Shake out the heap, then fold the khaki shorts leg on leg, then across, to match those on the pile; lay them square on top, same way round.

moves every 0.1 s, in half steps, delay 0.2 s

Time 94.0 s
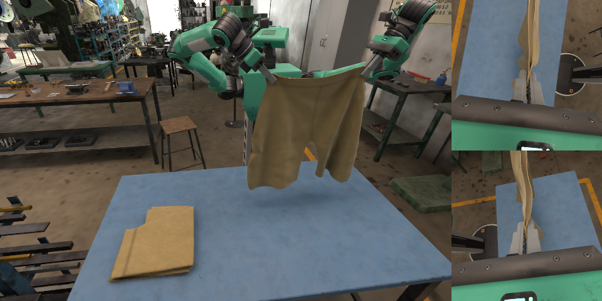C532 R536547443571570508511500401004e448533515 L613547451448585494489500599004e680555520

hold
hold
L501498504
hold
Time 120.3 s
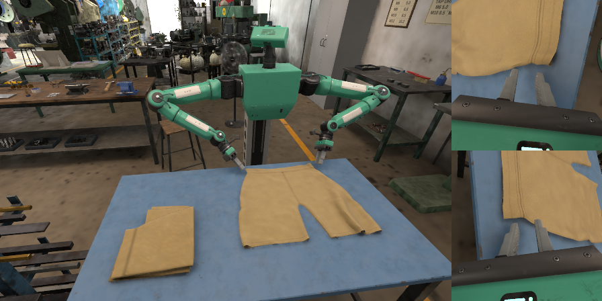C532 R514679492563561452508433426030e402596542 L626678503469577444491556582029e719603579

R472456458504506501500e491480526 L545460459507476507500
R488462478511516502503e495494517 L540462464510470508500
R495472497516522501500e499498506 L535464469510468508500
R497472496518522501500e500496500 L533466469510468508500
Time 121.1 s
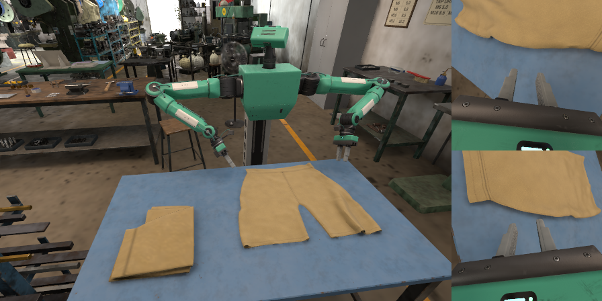C532 R505666482553569451494445416033e400592549 L644663487480581445457544579034e720598581

R500474500516522501500e503498485 L528472474510466510500
R498474498516522501500e505498485 L526472475510466510500
R498476498518522501500e507496480 L524474477512468508500
R498476500518524501506 L522472478512468508503
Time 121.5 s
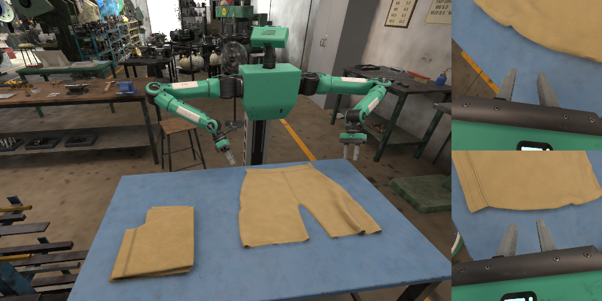C532 R504661482544576452480457412033e401592547 L651657481488584447436534569036e720597578

R498478500519524503500 L522474478510466508500
R498480502519522503500 L519478480510468508500
R498480502518522501500 L519478482510468508500
R498480502518522501500 L517478485510468508500
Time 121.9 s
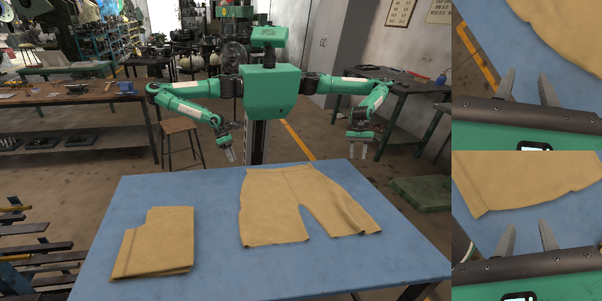C532 R504657481536583456465468412039e402590543 L655652476494587452420525555039e719596572

R498482502516522501500 L514480487510468508500
R498484502517522503503 L514480487510468508503
R496486503519522503500 L512484490510468508500
R498486502518522501500 L511486492510468510504
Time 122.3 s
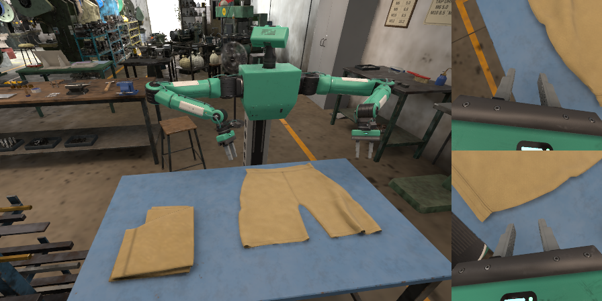C532 R504653482529588462451480415039e404587538 L659648472499591458408516536039e718596567

R499488504518524501500 L509488492512466510500
R499490506519524503503e513478473 L507488495512466508500
R497492505519522503500 L506492497510468508500e493492475
R499494504516522501500 L504494499510468508500e494490477
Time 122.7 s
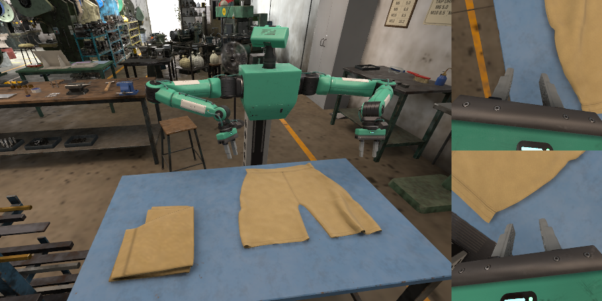C532 R503650482523593470438490422045e407584533 L661646470502594466401507514044e716595563

R499496506514520501500 L504494501509472506500
R499498504513516502500 L501496504507478507500
R498498502508510501500 L500496502505486503500
hold
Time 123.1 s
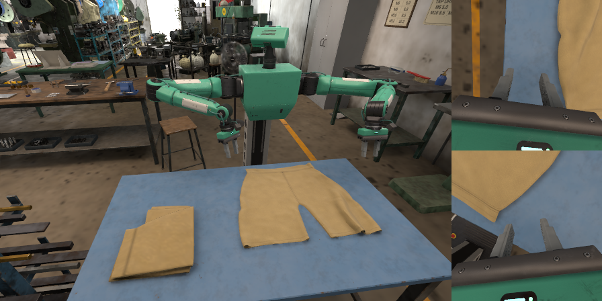C532 R503650483518596479427498432045e409581530 L662645470503596473400501493044e716594560

L498498502500500500500
hold
hold
R511498504 L499498494
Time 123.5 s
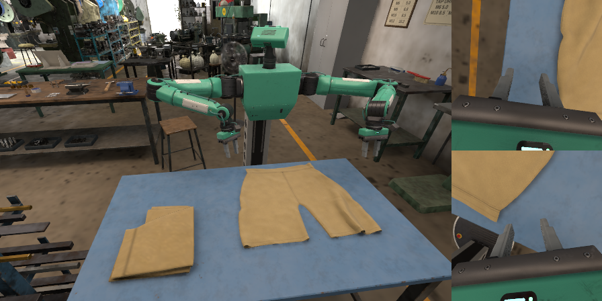C532 R503650483517597481425500434045e409581529 L662645470503597474401500489044e715594559

R527500505502502502500 L497498484
R550500505502506502500 L492500469498500500500
R568500506502510502500 L492502457
R579500508504512501500e572472415 L491504451496500501500
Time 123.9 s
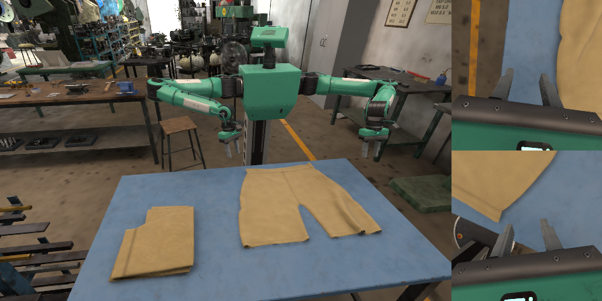C532 R507650483516597481424500435045e413579523 L661644467503597474401500489044e714594556

R581500509504512501500e582472416 L490504449496500499503
R581500509504510501500e585478421 L491506451
R581502511504510501500e588480427 L489506449496500499500
R581504511505512503500e590488428 L489510449
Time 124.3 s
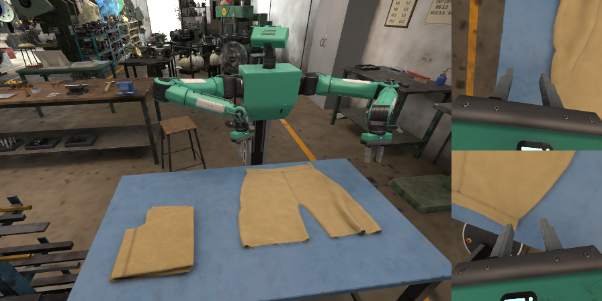C532 R523650484513598483419501441045e429574506 L660646457503596472401500489044e711595547

R582504513505512503500e594488436 L489512449496500501503
R582504513504512501500 L489510449
R580506514504512501500 L489512451496500499500
R580506514504512501500 L487512452
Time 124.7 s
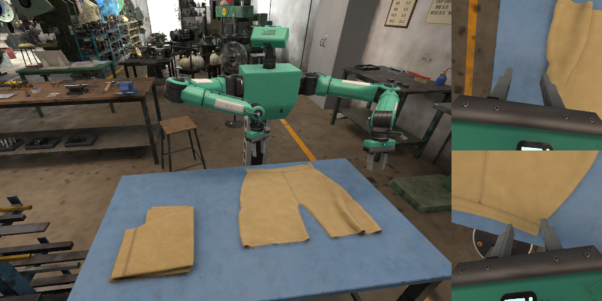C532 R540651486509598485414501448045e448571493 L657649446503596471401500489047e706596539

R580506516504512501500 L487516452496500499500
R578508516504512501500e593502466 L487516452e472504460
R579508518504512501500e595502472 L487516454496500499500
R579510518504512501500e593506477 L487516454496500499500
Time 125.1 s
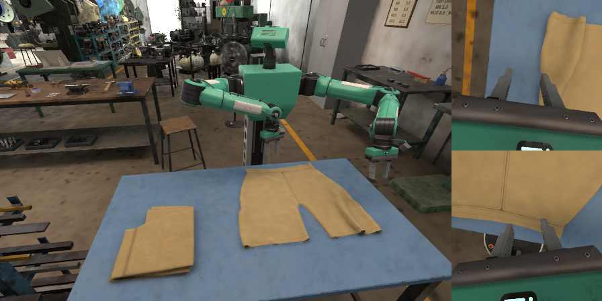C532 R557653489507599488410501456045e468571484 L655652435503595469401500489047e701598531

R577510520504512501500 L487518454496500499500
R579510522504512501500 L487518454
R577512522505514503500 L485520454
R576516525505514503500 L486524456
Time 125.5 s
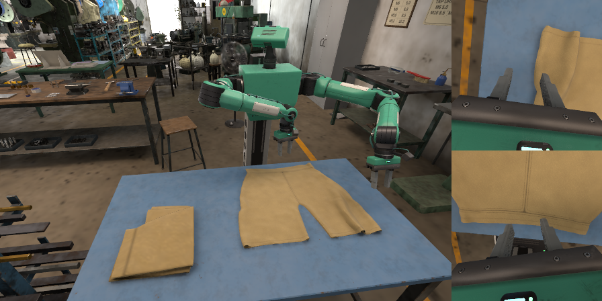C532 R574655492504600491406500465045e488572480 L653656425504594467401500489047e695599524

R574518525504512501500 L488526457
R572526525504512499500e582524501 L488528459
R570534524504512499500e578528504 L487528462
R565542522504512499500e572538505 L487532464
